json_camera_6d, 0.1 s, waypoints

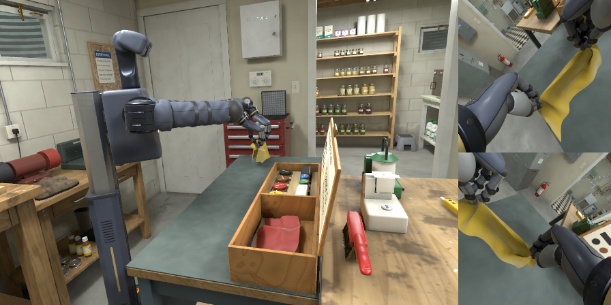R 140 -38 1450, 10 97 24, 99 -8 -9, 0, tips 13 48 121, 18 55 125, 2 57 125, -13 51 122, -28 53 110. L 194 -82 1610, 8 97 24, -83 -7 56, 0, tips 17 -36 125, 21 -52 126, 8 -49 126, -13 -47 122, -28 -49 110. Base. Camera 432, -7 -97 -25
{"right": {"position": [0.140, -0.038, 1.450], "rotation": [0.070, -0.248, 0.966, 0.993, -0.077, -0.092], "gripper": 0.000, "thumb": [0.013, 0.048, 0.121], "index": [0.018, 0.055, 0.125], "middle": [0.002, 0.057, 0.125], "ring": [-0.013, 0.051, 0.122], "little": [-0.028, 0.053, 0.110]}, "left": {"position": [0.194, -0.082, 1.610], "rotation": [-0.557, 0.241, -0.794, -0.826, -0.069, 0.559], "gripper": 0.000, "thumb": [0.017, -0.036, 0.125], "index": [0.021, -0.052, 0.126], "middle": [0.008, -0.049, 0.126], "ring": [-0.013, -0.047, 0.122], "little": [-0.028, -0.049, 0.110]}, "base": [0.000, 0.000, 0.000]}

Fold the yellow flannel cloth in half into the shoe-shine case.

{"right": {"position": [0.137, -0.070, 1.412], "rotation": [0.072, -0.246, 0.967, 0.992, -0.079, -0.094], "gripper": 0.000, "thumb": [0.020, 0.072, 0.108], "index": [0.020, 0.038, 0.117], "middle": [0.004, 0.047, 0.121], "ring": [-0.013, 0.051, 0.122], "little": [-0.028, 0.055, 0.110]}, "left": {"position": [0.181, -0.115, 1.581], "rotation": [-0.566, 0.236, -0.790, -0.821, -0.065, 0.568], "gripper": 0.000, "thumb": [0.020, -0.075, 0.105], "index": [0.019, -0.029, 0.115], "middle": [0.005, -0.038, 0.120], "ring": [-0.013, -0.047, 0.122], "little": [-0.027, -0.049, 0.109]}, "base": [0.000, 0.000, 0.000]}
